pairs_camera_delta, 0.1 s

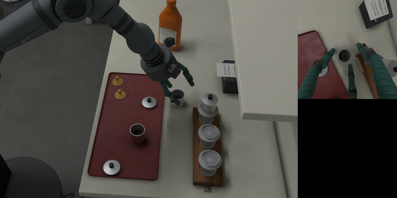R 103 -31 1218, 43 47 77, 85 -49 -18, 79. Camera 979, 0 -64 -76

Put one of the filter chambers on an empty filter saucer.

position x=+5 y=+5 z=+8 rotation rx=+0.0 ry=+0.1 rz=-0.1
